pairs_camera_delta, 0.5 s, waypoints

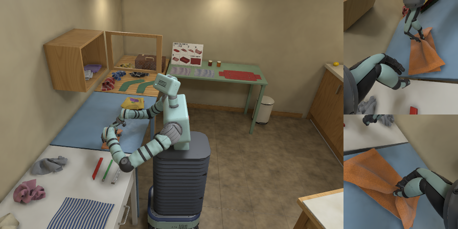R -454 150 1928, -2 85 53, -100 0 -3, 2, tips 13 31 106, 18 45 106, 4 45 107. L -476 204 1757, -11 79 60, 58 54 -61, 23, tips 13 -21 104, 17 -57 105, 4 -57 105. Base. Camera 1227, 5 -84 -54

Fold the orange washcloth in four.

R: position x=-5 y=-4 z=-3 rotation rx=+0.1 ry=+0.7 rz=-1.1 grip=-2 thumb thumb_x=+1 thumb_y=+16 thumb_z=-5 index index_x=-1 index_y=-9 index_z=-3 middle middle_x=+0 middle_y=-6 middle_z=-3 | L: position x=+0 y=+0 z=+0 grip=+1 thumb thumb_x=+0 thumb_y=+1 thumb_z=+0 index index_x=+0 index_y=+0 index_z=+0 middle middle_x=+0 middle_y=+0 middle_z=+0 | base forward=+0 left=-1 turn_left=+0.0
